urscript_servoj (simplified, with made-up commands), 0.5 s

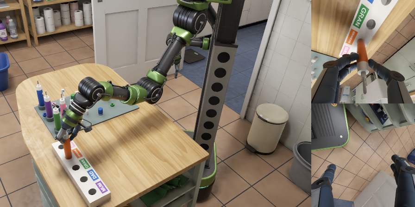R joints 0 -48 138 0 -109 0, 184 -219 760, 36 0 -93, 93 0 36, 126, tips 0 -75 146, 12 74 147, -12 74 147. L joints 54 36 86 3 -73 -160, 507 739 967, 32 -2 -95, 37 92 10, 18, tips 0 18 145, 12 -18 147, -12 -16 146. Torso joints 566. Base. Camera 103 1579 1806, 6 -80 -59, -99 -12 6
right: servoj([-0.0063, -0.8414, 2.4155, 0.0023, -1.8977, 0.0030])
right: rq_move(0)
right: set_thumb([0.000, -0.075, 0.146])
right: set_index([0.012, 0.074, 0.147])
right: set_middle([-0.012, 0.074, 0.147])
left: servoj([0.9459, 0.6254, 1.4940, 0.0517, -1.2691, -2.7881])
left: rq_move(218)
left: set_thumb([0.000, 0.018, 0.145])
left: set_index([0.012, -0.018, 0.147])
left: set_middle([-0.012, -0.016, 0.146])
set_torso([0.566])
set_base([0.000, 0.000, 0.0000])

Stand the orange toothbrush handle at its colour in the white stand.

left: servoj([0.9448, 0.6081, 1.4788, 0.0511, -1.2363, -2.7888])
left: rq_move(248)
left: set_thumb([0.000, 0.001, 0.139])
left: set_index([0.012, -0.003, 0.141])
left: set_middle([-0.012, -0.003, 0.140])
set_base([0.000, 0.000, -0.0002])
